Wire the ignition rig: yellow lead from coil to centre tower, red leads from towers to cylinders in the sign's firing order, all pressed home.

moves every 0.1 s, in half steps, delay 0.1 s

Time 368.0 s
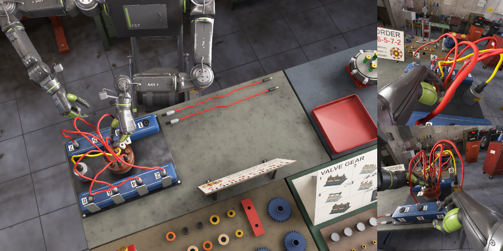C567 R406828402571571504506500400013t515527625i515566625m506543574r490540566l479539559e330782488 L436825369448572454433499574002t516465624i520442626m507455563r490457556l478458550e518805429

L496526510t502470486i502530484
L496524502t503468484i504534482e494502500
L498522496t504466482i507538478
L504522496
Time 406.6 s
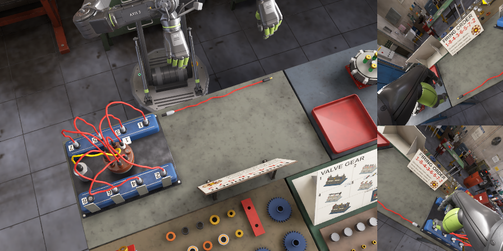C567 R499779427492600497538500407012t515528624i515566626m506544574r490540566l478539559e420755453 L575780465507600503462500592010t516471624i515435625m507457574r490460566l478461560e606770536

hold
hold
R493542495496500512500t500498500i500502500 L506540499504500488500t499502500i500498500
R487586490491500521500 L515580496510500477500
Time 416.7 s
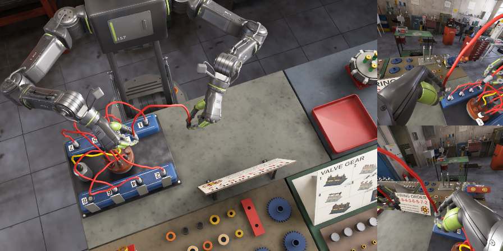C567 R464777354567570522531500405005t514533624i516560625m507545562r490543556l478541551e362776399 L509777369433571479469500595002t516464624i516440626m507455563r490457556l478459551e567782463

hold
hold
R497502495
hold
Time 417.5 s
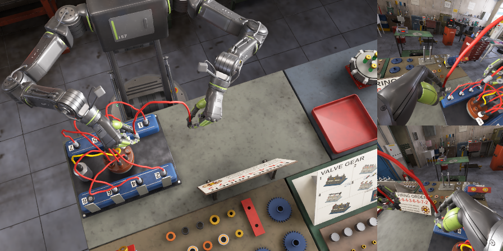C567 R465777355567571522531500405005t514533624i516560625m507545562r490543556l478541551e362776399 L509777370433571479470500595002t516464624i516440626m507455563r490457556l478459551e566783463

hold
R465498475502506500500 L455498498500496500500
R429498452502510500500 L413498494500492498500
R409498442502512500500 L391496493500492498500t502488496i501512496
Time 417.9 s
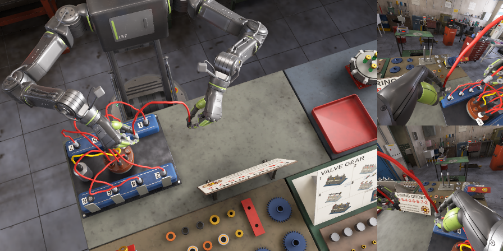C567 R463777353567571521529501404005t514533624i516560625m507545562r490543556l478541551e361776399 L507777369433571478468500595002t516464624i516440626m507455563r490457556l478459551e565782461

R409496442502512500500 L391496493500492498500t502489497i501511497
R415496441502512500500 L395498494500490498500
R417498441501514502500 L399498493500490498500e444478442
R419500442501514502500 L403500494500490498500e437476444
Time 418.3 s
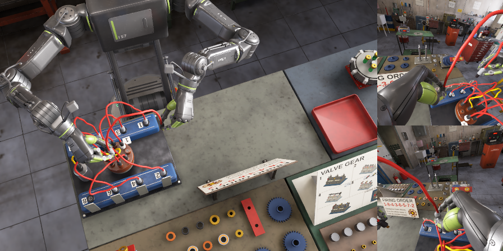C567 R443777339569571516520502402005t514533624i516560625m507545562r490543556l478541551e355777403 L484777367436572474462500592002t516464624i515440626m507455563r490457556l478459551e556780450

R419502444501512502500 L403502494500490498500e434480448
R421512444501512502500t502510497 L402508495500492498500e426490448
R424520447500512500500 L407512494500492500500t500490496i502512496e427494454
R437546454500512500500 L420532498502492500500e438502465
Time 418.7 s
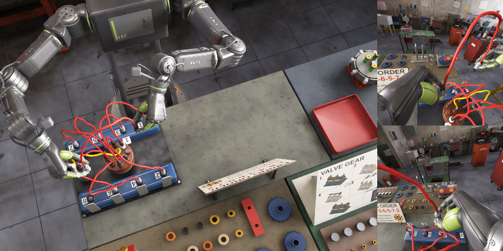C567 R426779326569572511511504401005t514533624i516560625m507545562r490543556l478541551e353777404 L463778365439573469455500590002t517464624i515440626m507455563r490457556l478459551e542775438

R452568466501508502500 L441546498500494500500
R476586482501504502500 L469558501
R495594495t502511497e487534511 L493564503
R505602503t502510497i501491497 L503568505500500500500
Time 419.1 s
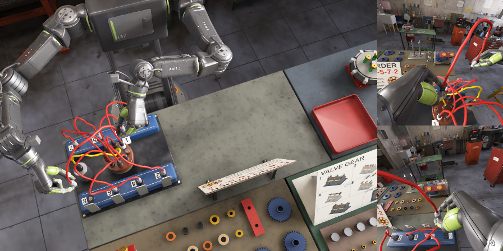C567 R414793318569572508506506400004t514533624i516560625m507545562r490543556l478541551e351782405 L449787363441574467452500587002t516465624i516440626m507455563r490457556l478459551e532778433

R503600505 L503566505
R501600502 L501568504e503534505
R500600502498502500500 L499570504
R502590500 L501568502
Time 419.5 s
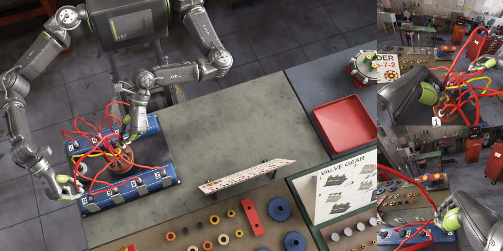C567 R415815318569572508506505400004t515533624i516560625m507545562r490543556l478541551e349790408 L450803363441574467452500588002t516465624i516440626m507455563r490457556l478459551e534787434

R503578503 L503566503
R503560503 L503556505
R501542502 L501542504t499489497
R500520502 L501522504
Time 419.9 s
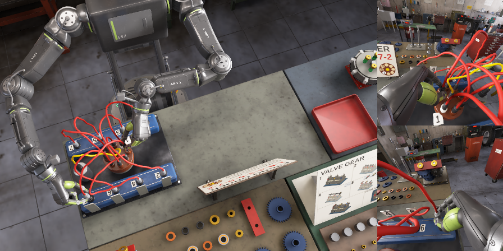C567 R415833318569572507505505400004t515533624i516560625m507545562r490543556l478541551e349798409 L450817363441574467452500588002t516465624i516440626m507455563r490457556l478459551e534796436

hold
hold
hold
hold
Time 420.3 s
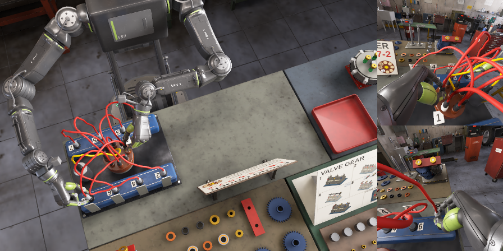C567 R414836318569572507505505400004t515533624i516560625m507545562r490543556l478541551e350799409 L450820363441574467452500588002t515465624i516440626m507455563r490457556l478459551e534798436

R503496505
R505494505 L503496503
hold
hold
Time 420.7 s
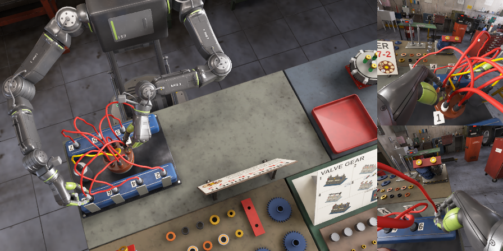C567 R415836318569572507505505400004t515533624i516560625m507545562r490543556l478541551e350799409 L450820363441574467452500588002t515465624i516440626m507455563r490457556l478459551e534798436

hold
R499500506
R496506509
R496510509
R499514506
